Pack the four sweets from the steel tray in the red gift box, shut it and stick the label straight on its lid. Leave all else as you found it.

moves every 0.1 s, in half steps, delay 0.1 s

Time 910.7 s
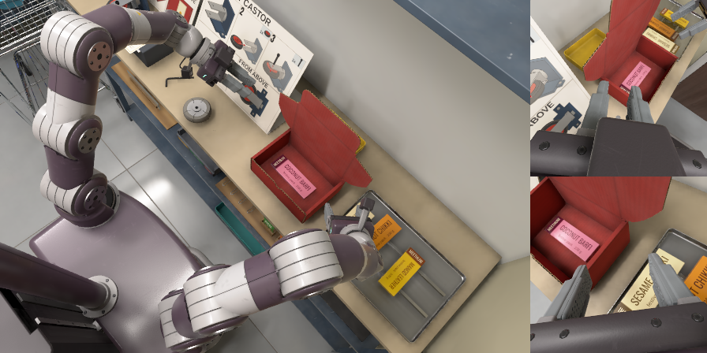C567 R563738325506570571600500491071e521642271 L500706395577558473468500405026e427632361

R578498414500548498500
R578498414500548498500
R580498412500550498500
R580498412500548498500
R572498420500544498500
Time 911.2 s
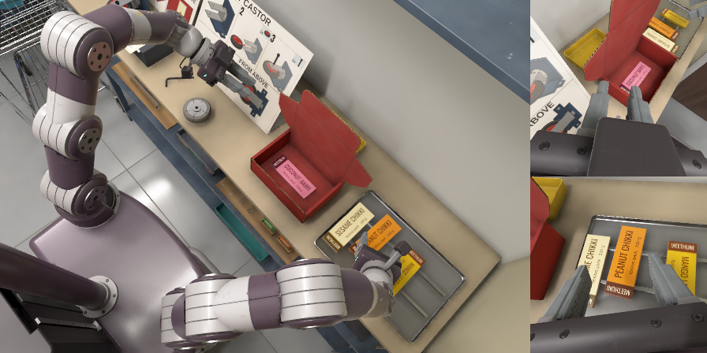C567 R584738301537569563586500449071e522642261 L500706395577558473468500405026e427632361

R560496431500538498500
R541496451500528498500
R525498469500518500500
R512498484
hold
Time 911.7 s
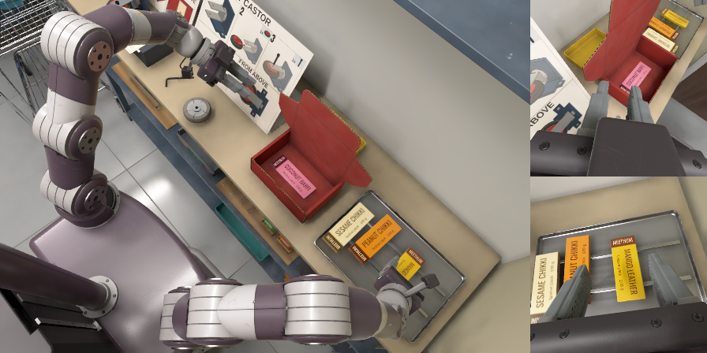C567 R598738286553568550568501426071e524644257 L500706395577558473468500405026e427632361

hold
hold
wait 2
R496498502
hold
hold
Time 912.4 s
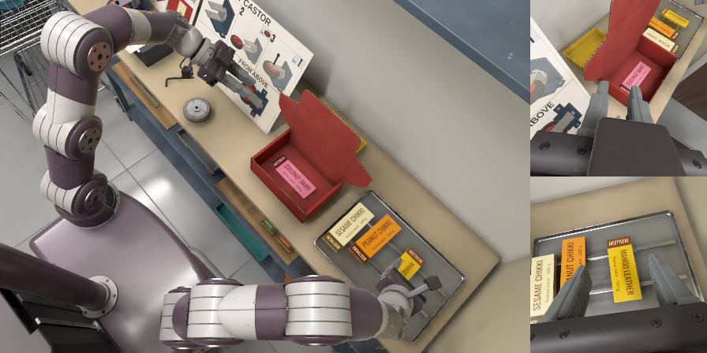C567 R599738285554568549567501426071e524644257 L500706395577558473468500405026e427632361

hold
R508514508500500498500
R520534520
R533552531
R539562537
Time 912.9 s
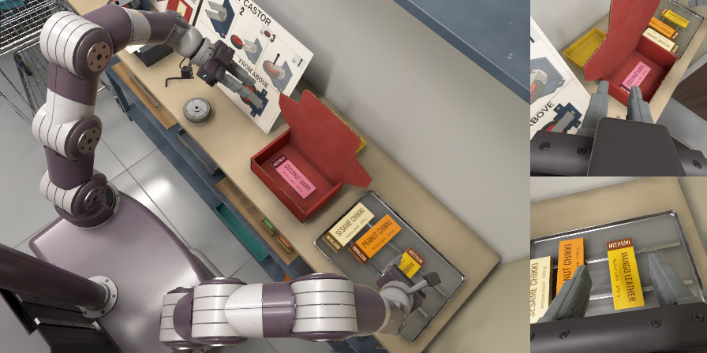C567 R602743289554568549567500426071e527647258 L500706395577558474468500405026e427632361

R535562535500498498500
R527554525
R518546518
R512542512
R508536510
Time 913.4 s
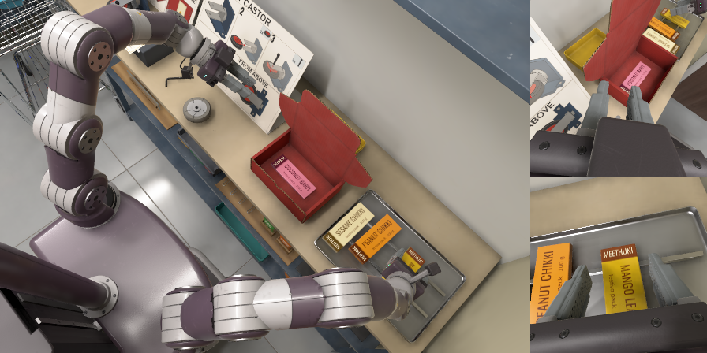C567 R610758296554568550568500427071e538662263 L500706395577558474468500405026e427632361

R508530508
R504518504
R498504500500500500460
R496498498500500500460
R498498498500500500460
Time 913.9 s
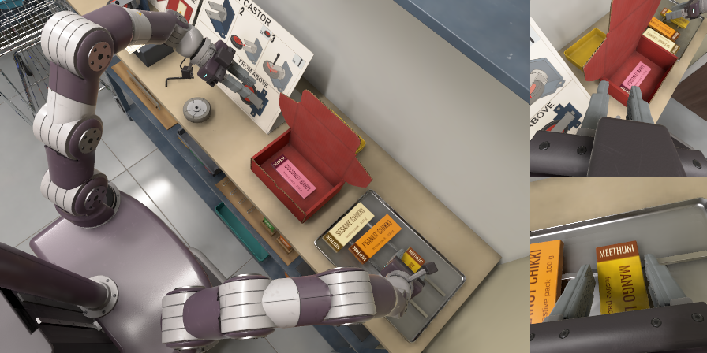C567 R612764297554568550568500426054e540668264 L500706395577558473468500405026e427632361

R498498500500500500490
R498494500500500498490
R494474496500500498490
R486450494
R470428499500492500500
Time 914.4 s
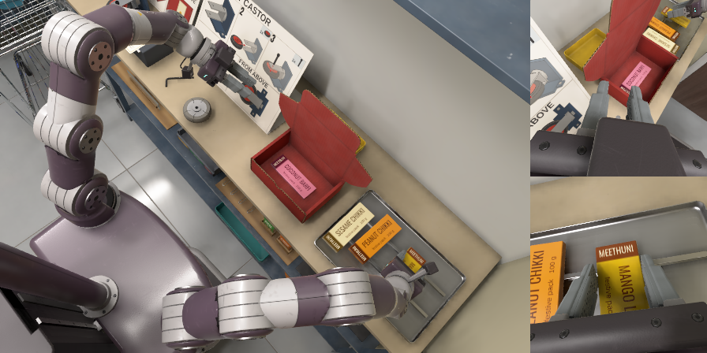C567 R611761297555568550568499426054e540667264 L500706395577558473468500405026e427632361

R450420509500480500500
R429438528500464502500
R415460544500454502500
R407476552500448502500
R407480552500446502500
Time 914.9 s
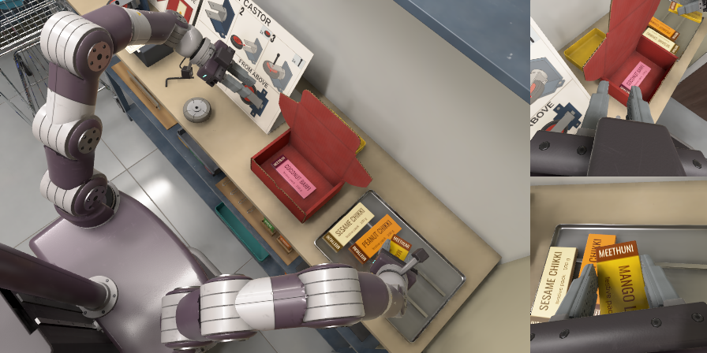C567 R595746303539568562585499447054e531652263 L500706395577558473468500405026e427632361

R405482554500446500500
R403484558500448500500
R404488566500448502500e495486530 Le500500498
R406490572500450502500
R414494578500452502500
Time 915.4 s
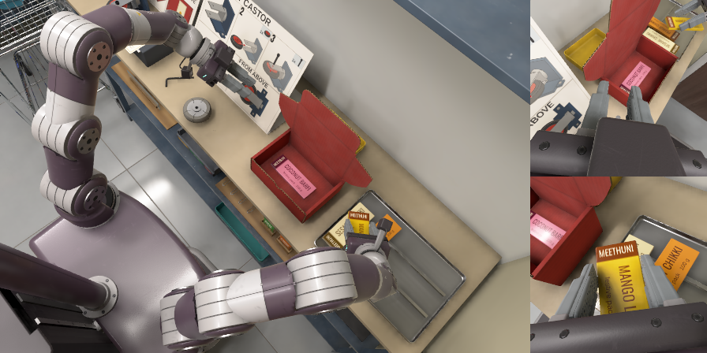C567 R570742320506569572600499493054e527647268 L500706395577558474468500405026e427632361

R420496582502456502500
R422500586502460502500
R426500586500462500500
R428500584500462500500
R428500586502462500500
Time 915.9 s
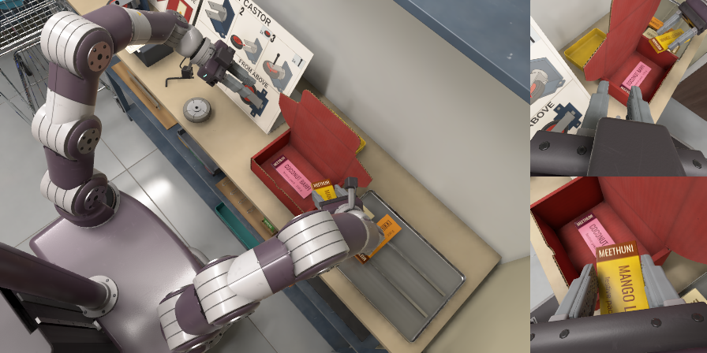C567 R549743342478569569595500531054e525648281 L500706395577558474468500405026e427632361

R428500586502462500500
R430500582500464500500
R440500571500468500500
R451500557502474500500
R465498539502482500500
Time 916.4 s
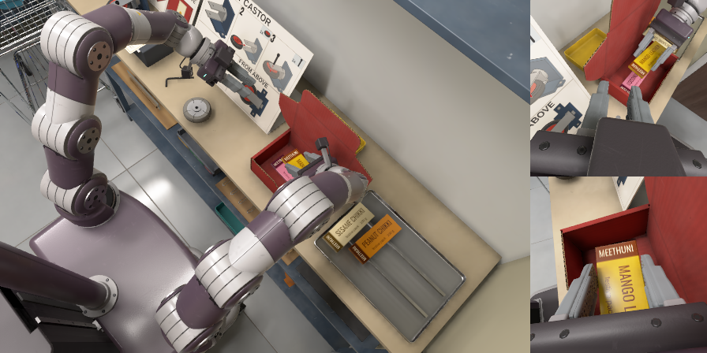C567 R532744364456569558580500560054e521654297 L500706395577558474468500405026e427632361

R477498521502488500500
R490498510
R496498502
hold
hold
hold
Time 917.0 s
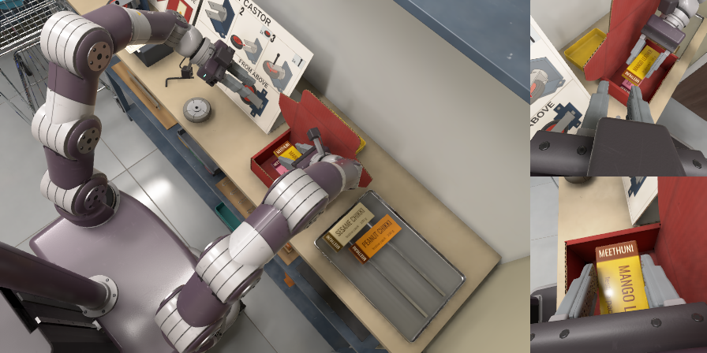C567 R528744369452568555575499566054e520656302 L500706395577558473468500405026e427632361

hold
R500498498
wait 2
R500516496
R498538496
R498558496500500502500
R496566496
R498554496500500500500
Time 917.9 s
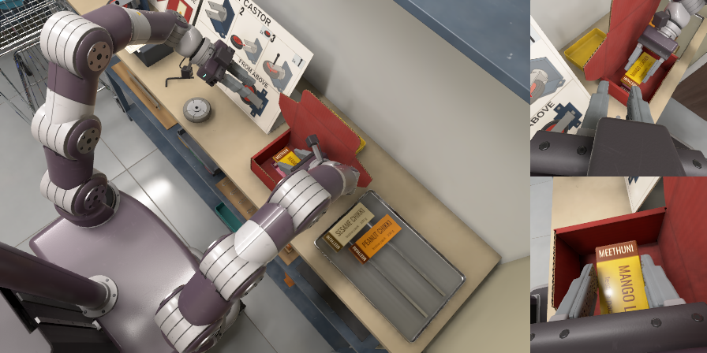C567 R528754368451568555575500566054e522662304 L499706395577558473468500405026e427632361

R496540496
R498528496
R498520498
R498510498
R498504498500500500515
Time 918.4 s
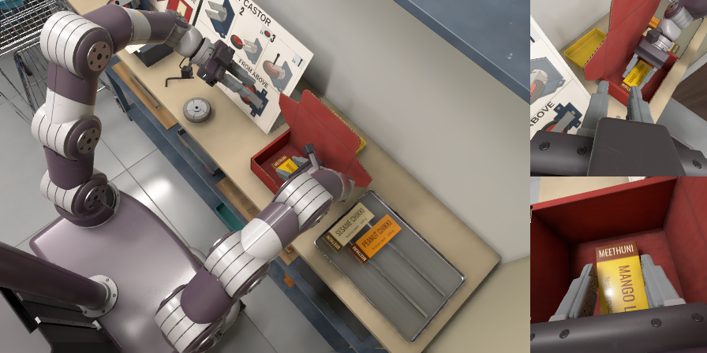C567 R528763368451568555575500566054e525669306 L499706395577558473468500405026e427632361

R500500498
hold
hold
R498494498
R498472498
R500448498
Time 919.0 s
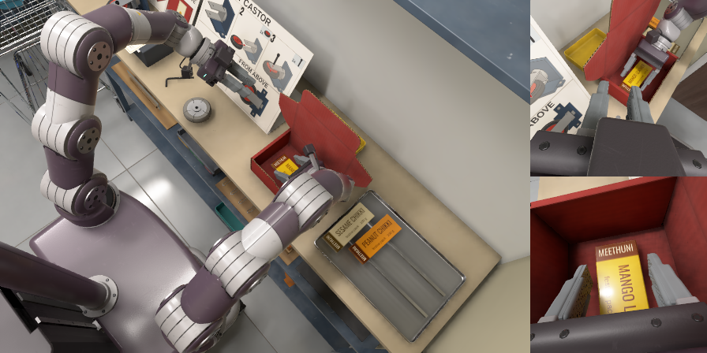C567 R528763368451568555575500566069e525670306 L500706395577558473468500405026e427632361

R502422494500502500500
R510408486500508500505
R529424459500522500500
R550450433502536502500
R564472418502542502500
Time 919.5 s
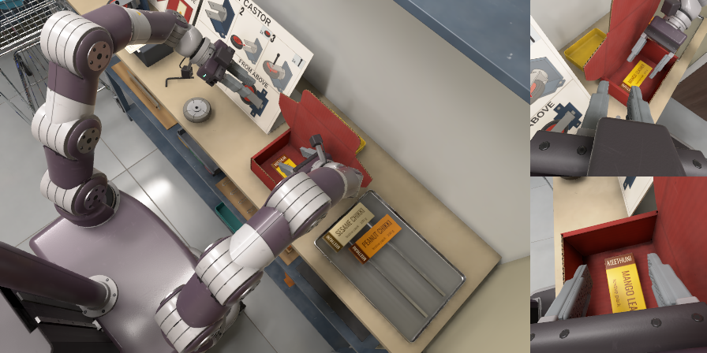C567 R531745364457568559580500559069e521655298 L499706395577557473467500405026e427632361

R568484412502546502500
R570488412500548502500
R570490412500548500500
R568490414502550500500
R566490418502552500500
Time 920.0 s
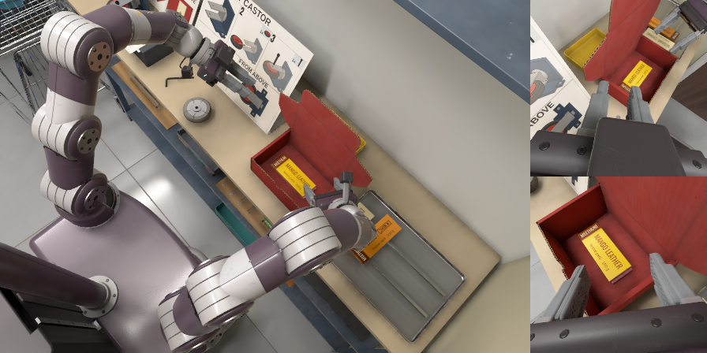C567 R550739341485566573598500520074e521646280 L500706395577558473467500405026e427632361

R562492423500554500500
R558496431500552500500e491484470
R551496441500552498500e491488478
R551496445500554498500e484490482
R547498449502554498500e484494490
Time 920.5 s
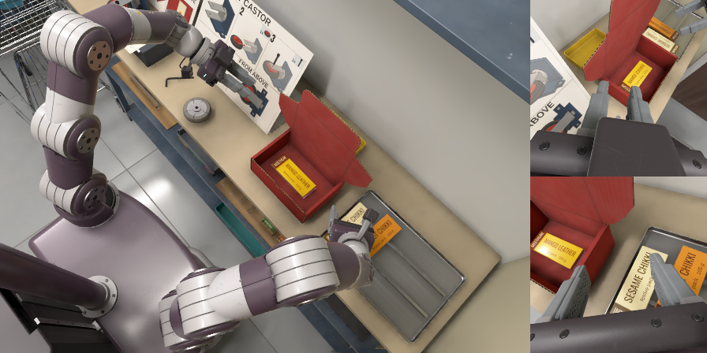C567 R566737322521565573596500472074e519641270 L500706395577558473468500405026e427632362

R543498453502552498500
R541498455500550498500
R537498457500548500500
R527498467500538500500
R517498478500524498500
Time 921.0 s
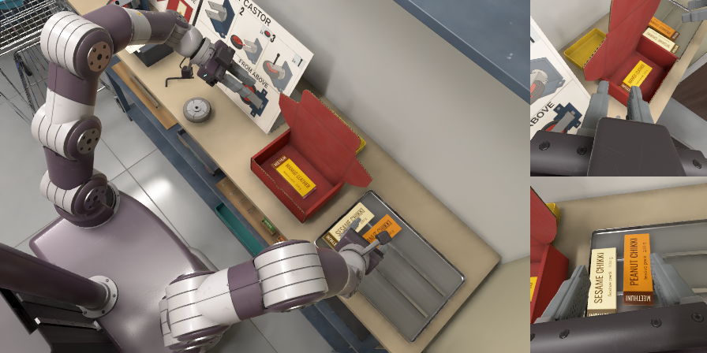C567 R578737310553564556572500431074e514640268 L500706395577558473468500405026e427632361

R508498488500512498500
hold
hold
hold
R510516508500502500495
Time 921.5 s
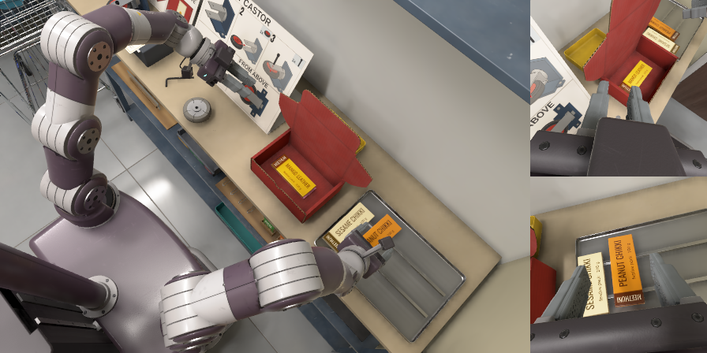C567 R581737307559563550564500424074e513640268 L500706395577558473468500405026e427632361

R526536519
R541554529
R549566535
R543562531
R531550525
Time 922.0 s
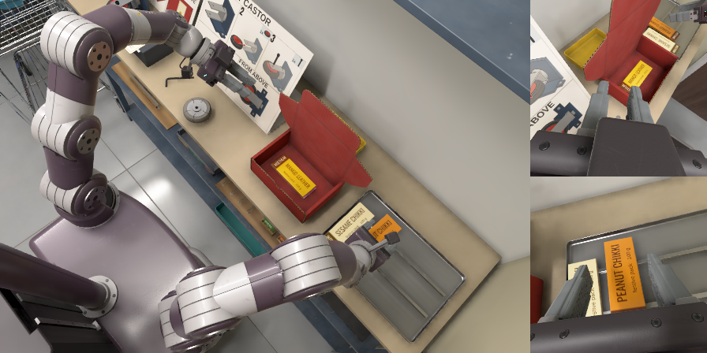C567 R589748313559563550564500423069e523651274 L500706395577558474468500405026e427632361

R520536516500500498500
R510528510
R508526506
R506526504
R506526506
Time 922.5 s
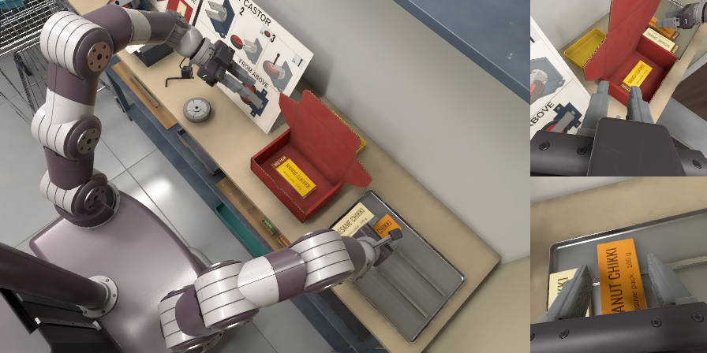C567 R595759318560563550564500423069e530661278 L500706395577558474468500405026e427632361

R506524506
R502514502
R498502500500500500460
R496498498500500500460
R498498498500500500490
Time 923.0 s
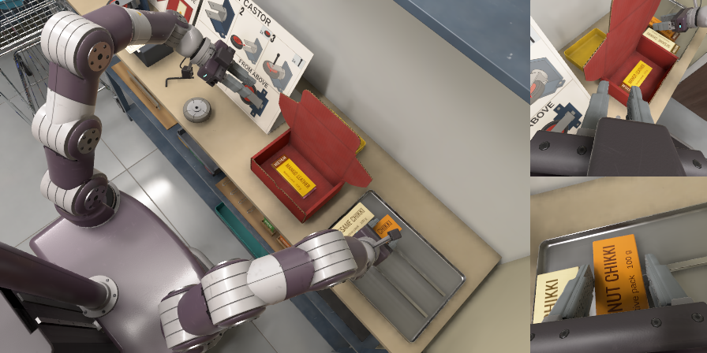C567 R596764319560563550564500423057e533666279 L500706395577558473468500405026e427632361

R498498498500500500490
R498494498500500500490
R494476496
R488452494500498500500
R474434493500490500500
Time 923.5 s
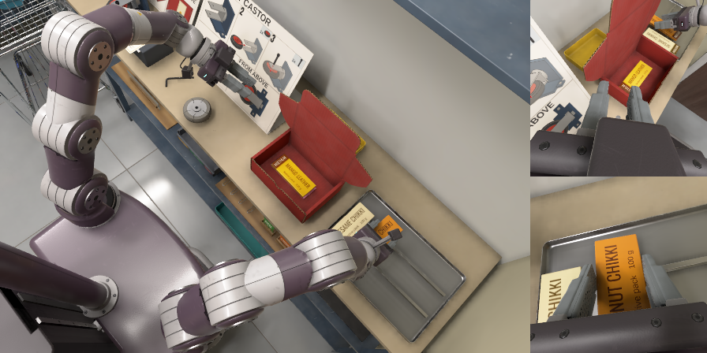C567 R596761318559563550564500423057e532664279 L500706395577558473468500405026e427632361

R462424493500478500500
R452438499500466500500
R444458505500456500500
R442472509500450500500
R442478509500448500500
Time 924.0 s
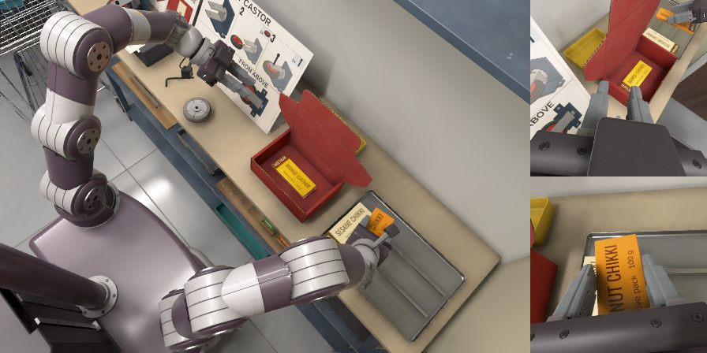C567 R584746318544563564583499444057e525650272 L500706395577558473468500405026e427632361

R440482513500450502500
R436486518500450502500
R433488528500450502500
R431490538500450502500
R429492552502450500500
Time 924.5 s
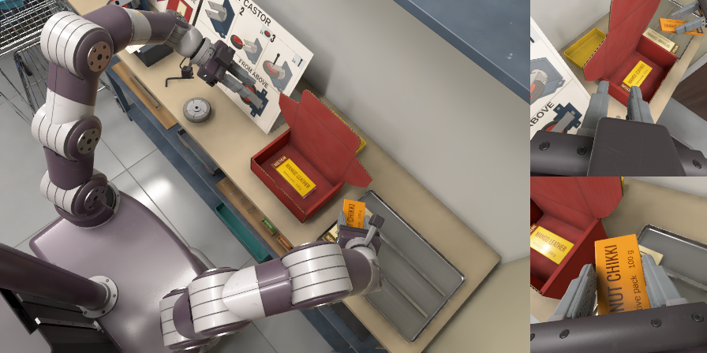C567 R567742324510564576599500487057e525647270 L500706395577558473468500405026e427632361

R426496566502450500500
R426498576500454500500
R428500580500458500500
R432500582502460500500
R432500582502460502500
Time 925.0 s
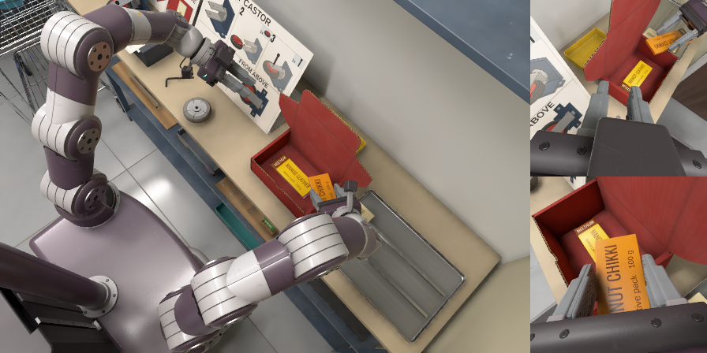C567 R548742343477564574596500529057e525649281 L500706395577558474468500405026e427632361

R432502580500460500500
R434502578500462500500
R440500569502466500500
R451500555502472500500
R467498537502482500500
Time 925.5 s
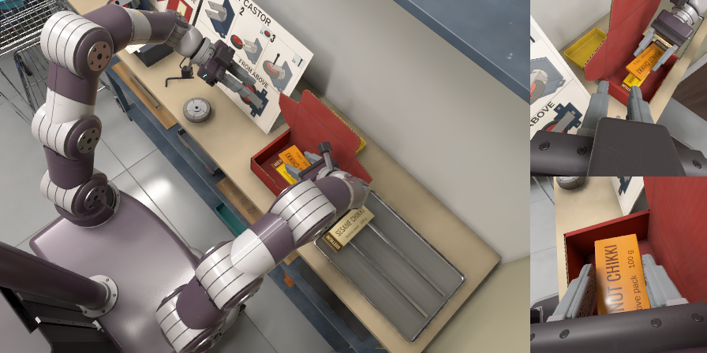C567 R532743364453563562580500560057e523656296 L500706395577558474468500405026e427632361

R479498522502488500500
R490498508
hold
hold
R498516498
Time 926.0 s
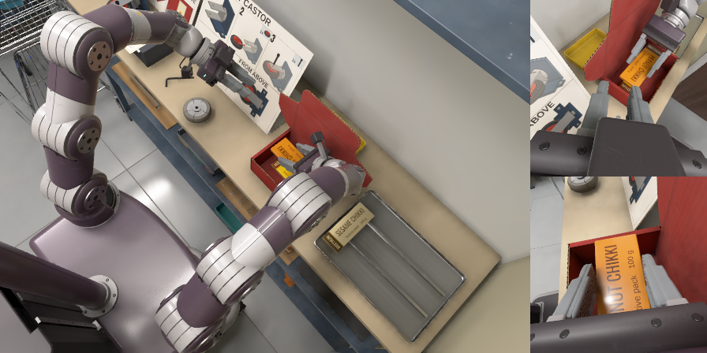C567 R528743368449563558575500566057e521658301 L500706395577558473468500405026e427632361

R498536498
R500550498
R500556498
R498548498
R498534496
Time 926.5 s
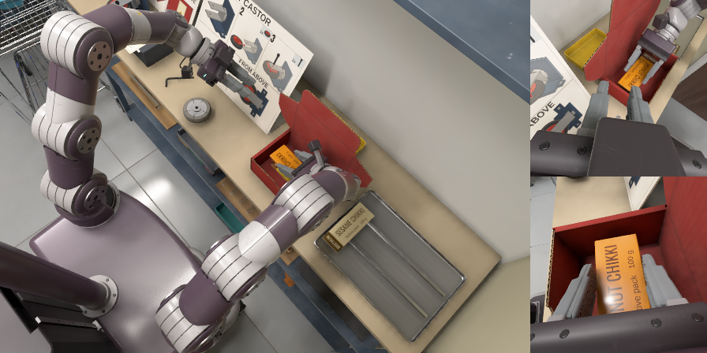C567 R528755368448563558575500566057e524665303 L500706395577558473468500405026e427632361

R498524496
R500518498
R500510498
R500502498500500500515
R498498498
